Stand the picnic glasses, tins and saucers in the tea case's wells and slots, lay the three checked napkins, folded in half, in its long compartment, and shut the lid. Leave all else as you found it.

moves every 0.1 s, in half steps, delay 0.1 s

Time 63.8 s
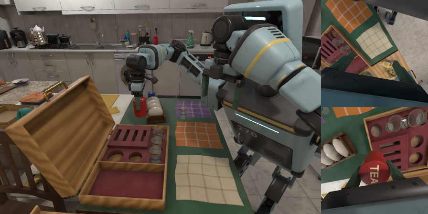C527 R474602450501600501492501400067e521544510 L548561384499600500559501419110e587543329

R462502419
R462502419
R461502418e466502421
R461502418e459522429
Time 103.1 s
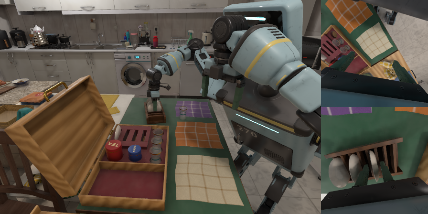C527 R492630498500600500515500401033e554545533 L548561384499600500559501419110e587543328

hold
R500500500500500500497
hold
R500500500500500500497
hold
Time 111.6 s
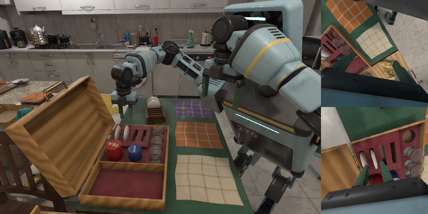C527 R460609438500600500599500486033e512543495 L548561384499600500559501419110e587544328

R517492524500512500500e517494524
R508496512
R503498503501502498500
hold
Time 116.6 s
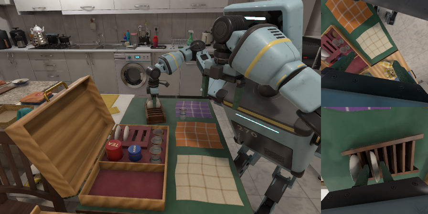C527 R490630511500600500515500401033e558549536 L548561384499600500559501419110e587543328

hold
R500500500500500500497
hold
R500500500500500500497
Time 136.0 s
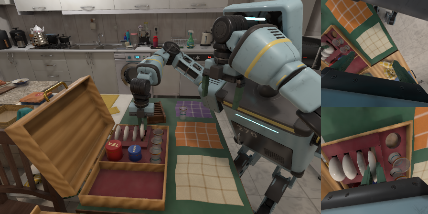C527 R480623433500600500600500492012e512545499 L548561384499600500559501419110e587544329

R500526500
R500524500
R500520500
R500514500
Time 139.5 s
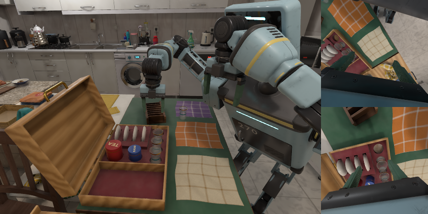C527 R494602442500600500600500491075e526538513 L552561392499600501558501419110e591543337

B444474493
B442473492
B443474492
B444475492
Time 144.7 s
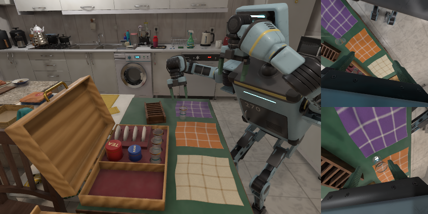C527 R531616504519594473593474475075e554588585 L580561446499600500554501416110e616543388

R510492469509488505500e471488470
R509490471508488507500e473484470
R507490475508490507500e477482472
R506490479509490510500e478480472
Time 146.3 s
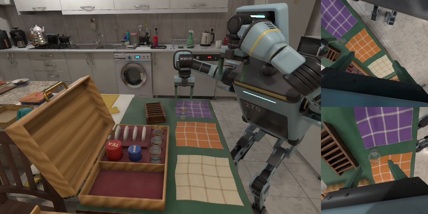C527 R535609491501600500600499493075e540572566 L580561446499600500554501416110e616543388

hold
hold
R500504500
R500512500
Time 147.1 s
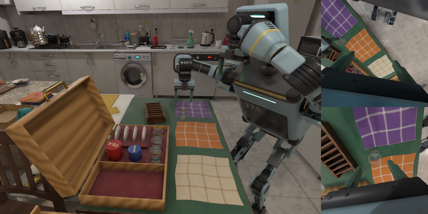C527 R535615490500600500600500493075e540573566 L580561446499600500554501416110e616543388

R500554500
R500554500
R500550500500500500500
R500542500
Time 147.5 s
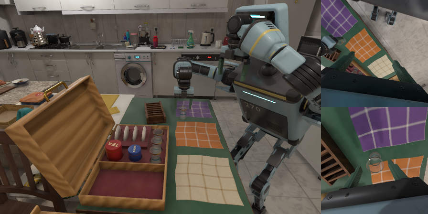C527 R535626490500600500600500493075e540577567 L580561446499600500554501416110e616543388

R500530500
R500518500
hold
R500502500
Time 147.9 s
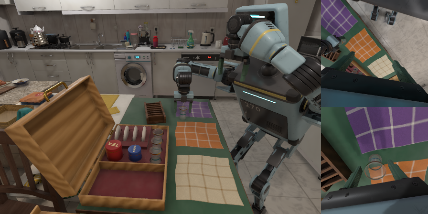C527 R535632490500600500600500493075e540580567 L580561446499600500554501416110e616543388

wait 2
R500500500500500500496
hold
R500500500500500500496
hold
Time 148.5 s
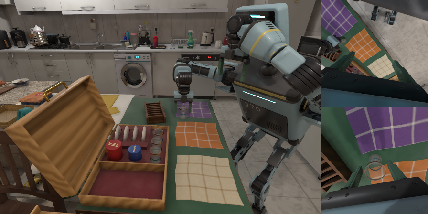C527 R535632490500600500600500493071e540580567 L580561446499600500554501416110e616543388

R500500500500500500496
hold
R500498500500500500496
hold
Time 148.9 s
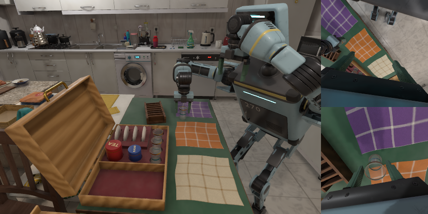C527 R535632490500600500600500493063e540580567 L580561446499600500554501416110e616543388

R500500500500500500496
hold
R500500500500500500496
hold
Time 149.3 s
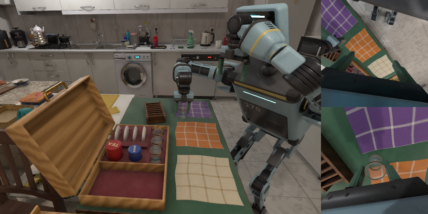C527 R535632490500600500600500493055e540580567 L580561446499600500554501416110e616543388

R500500500500500500496
hold
R500500500500500500496
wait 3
R500490500
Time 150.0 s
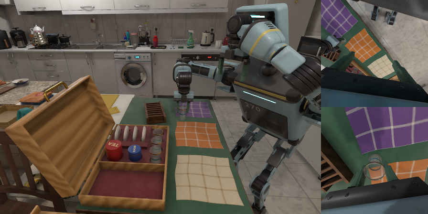C527 R535632490500600500600500493047e540580567 L580561446499600500554501416110e616543388

R500478500
R500458500e503478499
R498440499
R495426492
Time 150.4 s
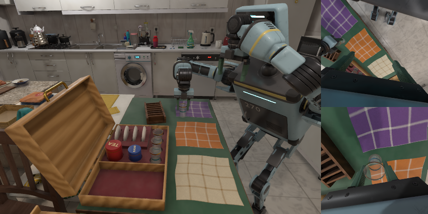C527 R535626490500600500600500493047e540578567 L580561446499600500554501416110e616543388

R488422480
R474438462
R459458446
R450480434
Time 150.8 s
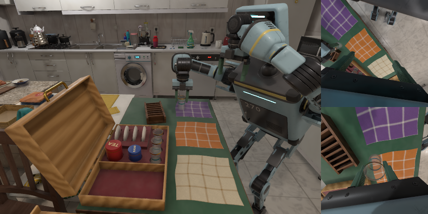C527 R530611484500600500600500493047e538572561 L580561446499600500554501416110e616543388

R447494431e478484429
R445500430e481484426
R445500430e485488428
R445502430e486494424
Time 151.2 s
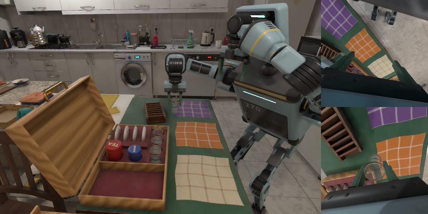C527 R519609469500600500600500493047e533568546 L580561446499600500554501416110e616543388

R445502430e490496421
R445502430e494496421
R445504430500500500500
R448512433
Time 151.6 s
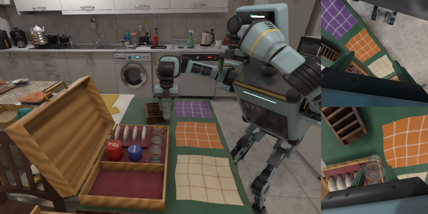C527 R507610454500600500600500493047e531567528 L580561446499600500554501416110e616543388

R455526440
R470544461
R483558483
R493550495
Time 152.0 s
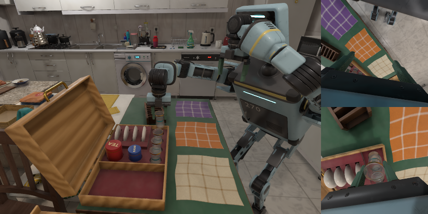C527 R499615444501600501600499493047e531570513 L580561446499600500554501416110e616543388

R498530499
R500512500
hold
hold
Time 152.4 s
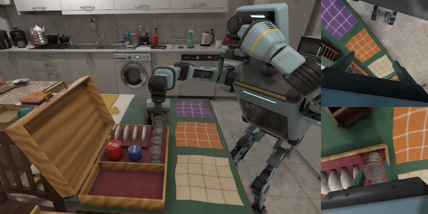C527 R498622443500600500600500493047e530574513 L580561446499600500554501416110e616543388

R500502500e503492503
R500506500
R498510499
R498518499
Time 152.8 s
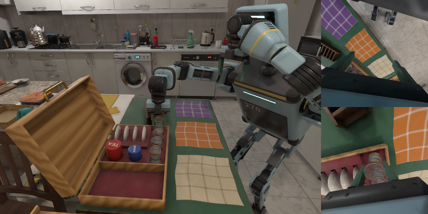C527 R498623443500600500600500493047e530573513 L580561446499600500554501416110e616543388

R498524499
R500524500
R500522500
R500520500
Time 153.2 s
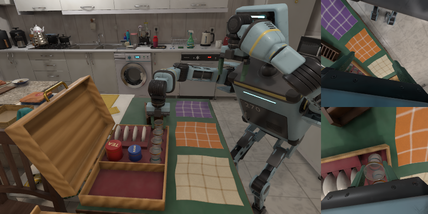C527 R498628443500600500600500493047e530575513 L580561446499600500554501416110e616543388

R500514500
R500508500
hold
hold
hold
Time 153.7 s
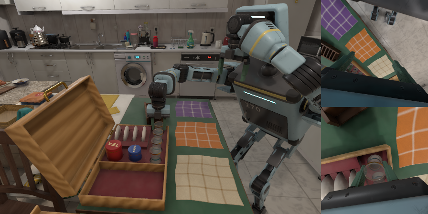C527 R498630443500600500600500492047e530577513 L580561446499600500554501416110e616543388

R500506500500500500517
hold
hold
hold
R500498500
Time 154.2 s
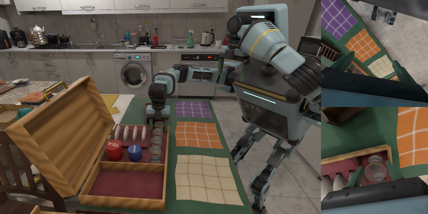C527 R498631443500600500600500492064e529577513 L580561446499600500554501416110e616543388

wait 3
R500490500 L500506500500502500500
R500478500 L498512499499504502494e505496493
R500458500 L494522500499508504500e511492489
R500440500500498500500 L494530500500512506494e512492485
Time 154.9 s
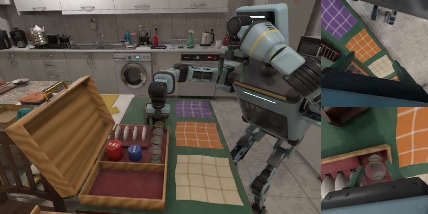C527 R498629443500600500600500493064e530576513 L579563446499600500553501415104e616543388

R500436500502492501500 L492540499500514506500e505506482
R502442501504484501500 L490546498499516508495
R502458501505476504500 L489548500497518507500
R499472502505468504497 L489548500497518507494
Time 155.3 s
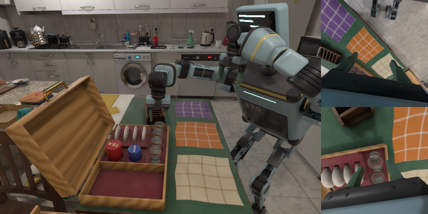C527 R498616443499600501600501499064e531570512 L578571446494600499544502410093e617544384

R505484504505464504500 L489548500499516508500
R511486504507464505500 L489548500499516508494
R517488506507464505500 L491546501498518510500
R523490507507464505500e502484511 L491546501496518509494
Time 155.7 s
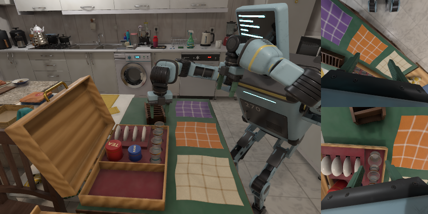C527 R499612444496600504598503521061e531568511 L575580445489599499534503406081e615550381

R531496510507466505500 L489546500497516507500
R536498512505466504497 L489548500499518508494
R536500512505464504500 L489548500499518508500
R533498508507464503496 L491546501499516508494
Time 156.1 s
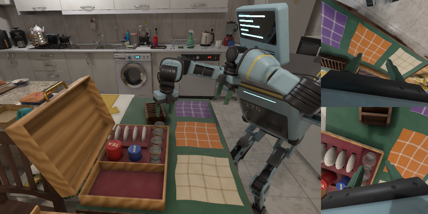C527 R505610445491599507589505546061e531565515 L573590446482598499521503402069e614556378

R533500508507466503500 L491546501497516507500
R532500510507466505500 L490548498497518507495e498524489
R531500510505464504500 L489548500499518508500e501522487
R531500508505464504497 L491548501499516508494
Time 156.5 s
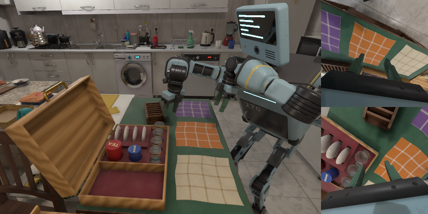C527 R513610448485598509571505570057e531565519 L571602446475597500506501400058e613562376

R531502508507464503500e502490511 L493546502497516507500
R529504509507464503500 L493546502497516507500
R526506506507464505500 L496548500500510504500
R524512505507466505500 L498548499
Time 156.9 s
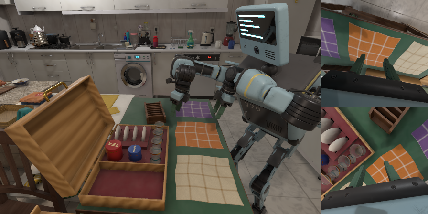C527 R519610449480598509552503585054e532564522 L569611446471596501495500400052e613567373

R524522505505466504500 L498548499500500500500
R523536507505468504497 L498548499
R516560504502472505500 L499548502
R506578500502478505500 L500548500
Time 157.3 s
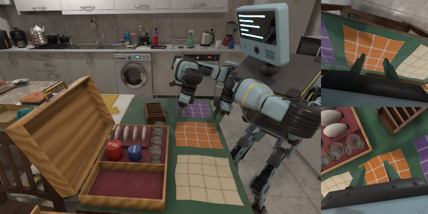C527 R525615451474596506525500597051e531566524 L568623446469595502492500400052e612573372

R500580500502482505500e493528506 L500544500
R500570500500484504500 L500538500
R500548500499488504500 L502524501
R500530500499494502500 L502514501
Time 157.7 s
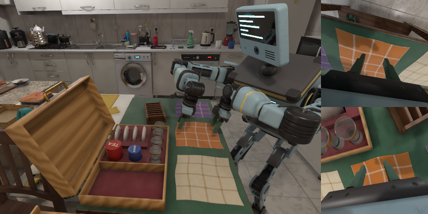C527 R526631451470595503511500599051e529572525 L568632446469595502493500400052e611579372

R499512497 L500508500
R501504498
R500500500
hold
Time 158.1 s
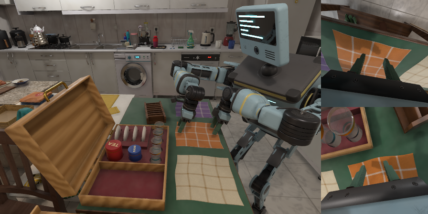C527 R526635451469595502508500600051e529574525 L568634446469595502493500400052e611580372

hold
R500502500 L500502500
R500506500 L500504500
R501510503 L500508500
R503514503 L499514502
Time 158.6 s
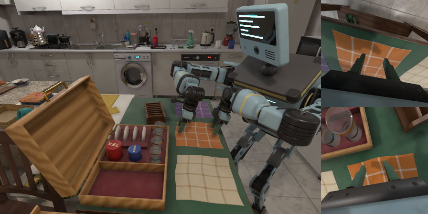C527 R526636451469595502508500600051e529575525 L568635446469595502493500400052e611580372

R505518504 L501518503
R505522504 L502518501
R503524503500498500500 L500520500
R499522502 L500520500
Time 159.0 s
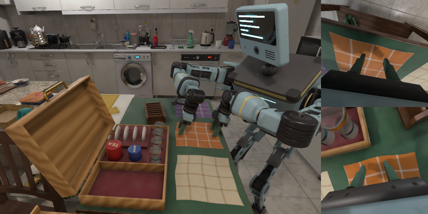C527 R527640452469595502508500600051e529577525 L568638446469595502493500400052e610582372

R500520500 L500518500
R500518500 L500514500
R500512500 L500512500
R500514500
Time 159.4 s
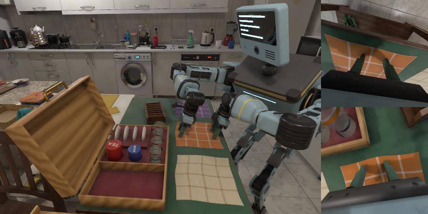C527 R527643452469595502507500600051e528579525 L568642446469595502493500400052e610584372

L500510500
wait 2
R500510500500500500496 L500508500501500498495
R500508500500500500490 L500506500501500498490
R500506500 L500504500
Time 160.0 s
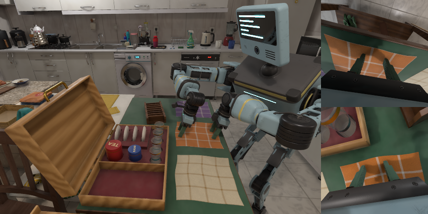C527 R527643452468595503507500600049e528579525 L568642446469595502493500400049e610584372

R499506502499500497495 L500504500500500500494
hold
hold
R498506499500502500495 L500504500501500498495
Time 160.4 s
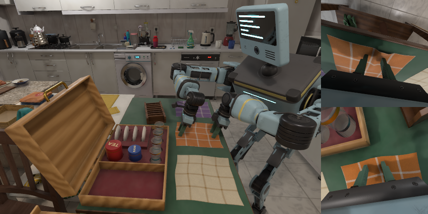C527 R527643452469595502507500600037e528579525 L568642446469595502493500400037e610584372

hold
R498506499500500500500
R498506499500500500494 L500504500500502500494
hold
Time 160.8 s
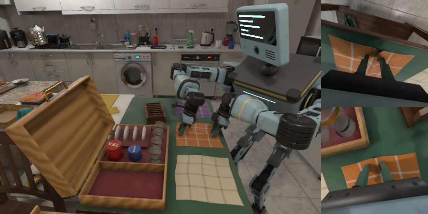C527 R527643452469595503507500600033e528579525 L568642446469595502493500400033e610584372

hold
R498506499500500500494 L500504500500500500495
hold
hold
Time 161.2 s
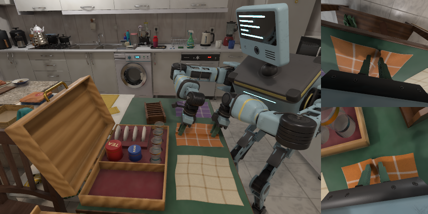C527 R527643452469595503508500600022e528579525 L568642446469595502492500400023e610584372

R499506497498500499495 L500504500501500498494
hold
hold
R498506499500500500494 L500504500500500500495
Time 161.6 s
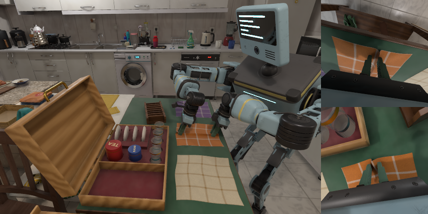C527 R527643452469595502508500600018e528579525 L568642446469595502492500400017e610584372

hold
hold
R499506497500500500494 L500504500501500498494
R499506497500500500494 L499504497501500498494
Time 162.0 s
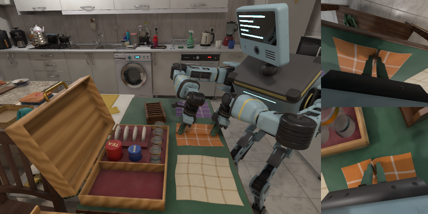C527 R527643452469595503508500600013e528579525 L568642446469595502492500400012e610584372

L500506500
R498506499498498499495 L500504500500500500495
hold
hold
